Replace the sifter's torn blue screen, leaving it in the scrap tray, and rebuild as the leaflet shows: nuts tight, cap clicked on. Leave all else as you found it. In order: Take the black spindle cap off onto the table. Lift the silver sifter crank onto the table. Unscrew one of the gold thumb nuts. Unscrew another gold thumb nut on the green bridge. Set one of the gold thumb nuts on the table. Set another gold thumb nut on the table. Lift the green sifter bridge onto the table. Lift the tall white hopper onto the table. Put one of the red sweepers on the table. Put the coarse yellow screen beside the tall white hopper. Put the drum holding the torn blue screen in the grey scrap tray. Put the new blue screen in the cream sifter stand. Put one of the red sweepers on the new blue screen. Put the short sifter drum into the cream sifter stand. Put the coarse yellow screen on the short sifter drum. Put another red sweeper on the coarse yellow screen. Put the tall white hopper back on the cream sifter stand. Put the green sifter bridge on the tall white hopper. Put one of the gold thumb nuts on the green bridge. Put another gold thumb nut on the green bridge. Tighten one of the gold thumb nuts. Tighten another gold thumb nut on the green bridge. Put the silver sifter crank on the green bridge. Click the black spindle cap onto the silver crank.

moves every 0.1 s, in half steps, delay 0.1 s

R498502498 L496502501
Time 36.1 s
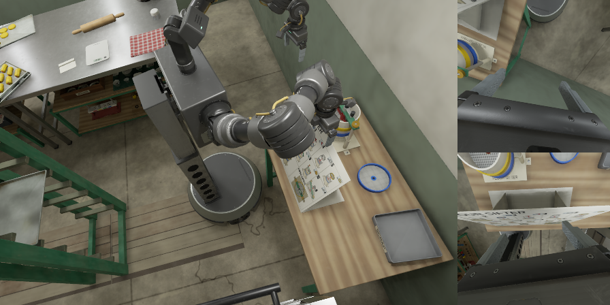C560 R549716377500600500541500409110e508630327 L539716483500600500460500592110e470625499

R498498500 L498498500
R495486497e514484514 L498486498e516498498
R494470497e514468514 L497470496e516482498
R494456497e514454514 L495456497e516468498
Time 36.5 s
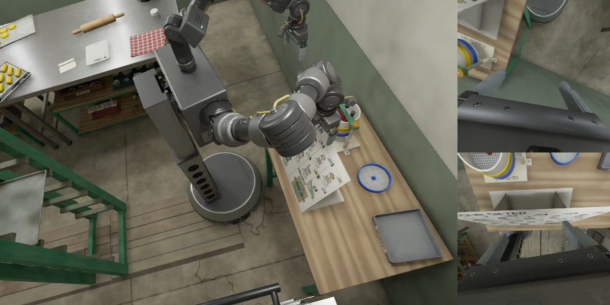C560 R549714378500600500541500409110e508629327 L539714484500600500460500591110e470625499

R496446499e510448517 L495448497e512464498
R498442500e508446517 L496444499e510462497
R498448500e510450517 L496448501e512464498
R496456501e514454516 L496454501e514468500
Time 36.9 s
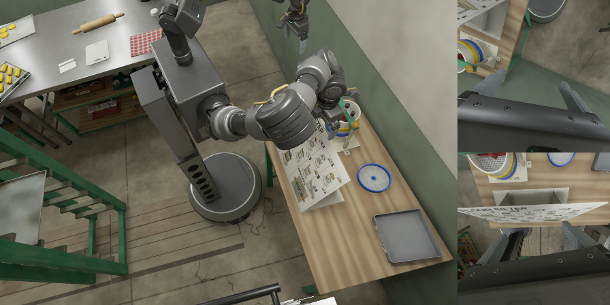C560 R549704377500600500541500409110e507620327 L539703483500600500460500592110e470615499

R496458499e516454516 L498458500e514468500
R498458498e516454516 L498458500e516468500
R498456500e517452518 L496456501e514468500
R498454500e515452518 L496456501e514468502
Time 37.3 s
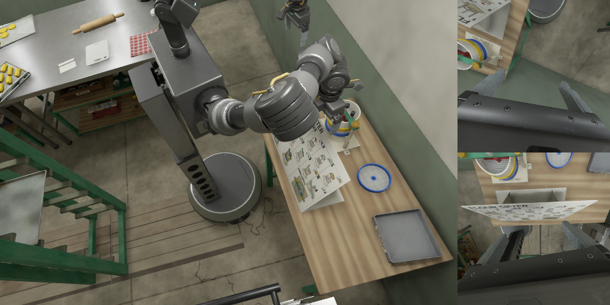C560 R549695377500600500540500409110e507611327 L539695483500600500460500592110e470606499

R496454501e515452518 L496456501e514468500
R496456501e517454518 L496458501e516468500
R496462501e518456516 L496462499e518470499
R496474499e522464515 L496474499e520476501
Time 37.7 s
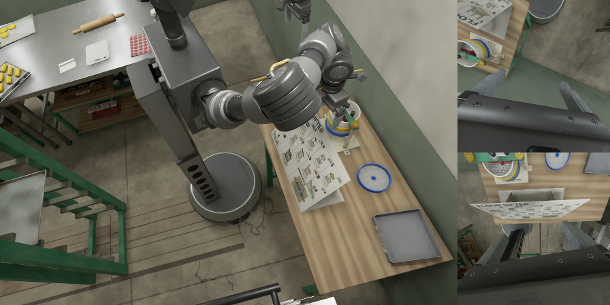C560 R549686378500600500540500409110e507602327 L539686483500600500460500592110e469597499

L496488499
hold
hold
R498498500
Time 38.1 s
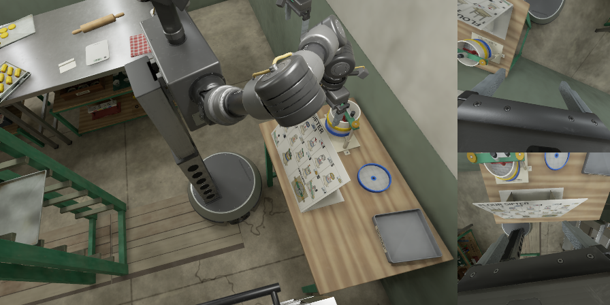C560 R548684377500600500540500409110e508597327 L539683483500600500460500592110e470592499

hold
hold
R496500499 L482510519500492500460
L469518539500482500460
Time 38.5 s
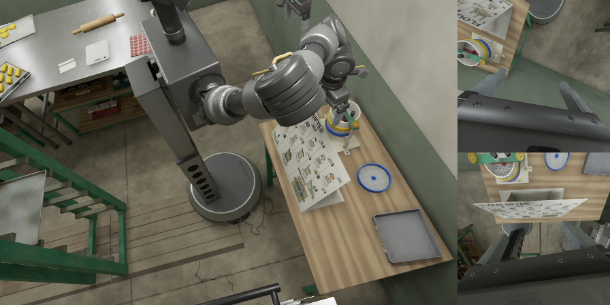C560 R549684378500600500540500409110e508597327 L538683483500600500460500591110e470592499

L454528563500472500460
L444534575500466500460
L437538584500464500460e491514594
L435538584500462500463e494528614
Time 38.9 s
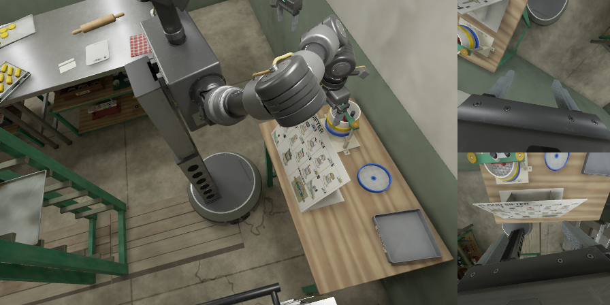C560 R549684377500600500540500409110e508597327 L530689496500600500443500582070e467591509

L435540584500462500500e494542628
L437540584500462500500e489552627
L439538583500462500500e484560619
L437538584500462500500e479562610
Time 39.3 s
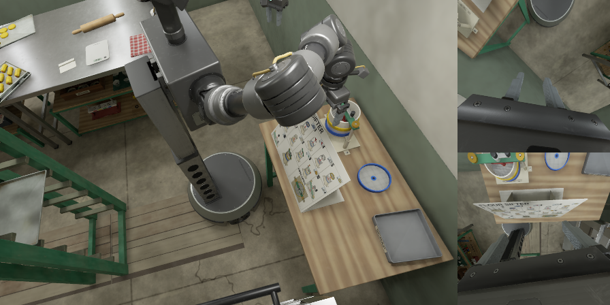C560 R549684377500600500541500409110e508597327 L518696513501600500424501564040e462596533

L437538582502464500500e473562599
L438536577502464500500e470564591
L448530564500470502500e475552568
L462522548500478502500
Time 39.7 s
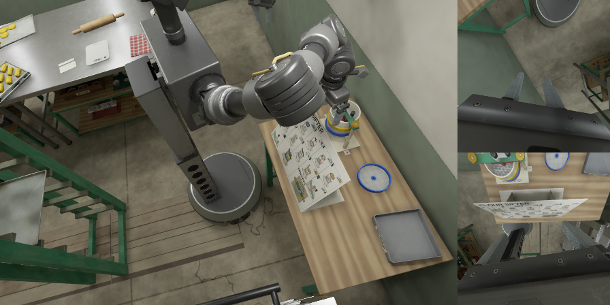C560 R549684378500600500540500409110e508597327 L506704529501600500410501543040e454607555

L479514525
hold
L497500496500498500500
hold
